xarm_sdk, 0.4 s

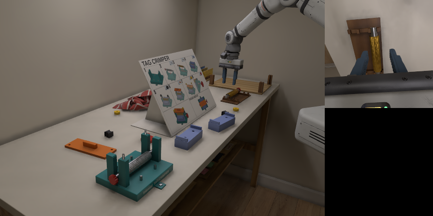R 732 63 93, 0 1 -100, 83 56 0, 44. Base. Camera -431 866 437, 88 -33 -34, -34 -94 2
arm.set_servo_cartesian([732.4, 62.9, 93.4, 179.8, -0.5, 124.2])
arm.set_gripper_position(341)
base.move(0.0, 0.0, 0.0)

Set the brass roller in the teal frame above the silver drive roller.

arm.set_servo_cartesian([752.1, 40.3, 60.1, 179.7, -0.3, 124.1])
